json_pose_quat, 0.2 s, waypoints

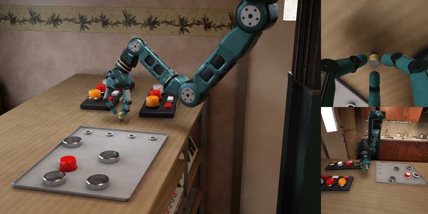R 516 -225 886, 0 1 -100, -99 -14 0, 27, tips 0 -22 152, 18 11 152, -19 11 152. Base. Camera 390 1317 1405, -1 -95 -31, -100 2 -1
{"arm": {"position": [0.516, -0.225, 0.886], "rotation": [0.001, -0.754, 0.657, 0.003], "gripper": 0.027, "thumb": [0.000, -0.022, 0.152], "index": [0.018, 0.011, 0.152], "middle": [-0.019, 0.011, 0.152]}, "base": [0.000, 0.000, 0.000]}

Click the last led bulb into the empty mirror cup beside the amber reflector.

{"arm": {"position": [0.516, -0.225, 0.878], "index": [0.018, 0.010, 0.152]}}
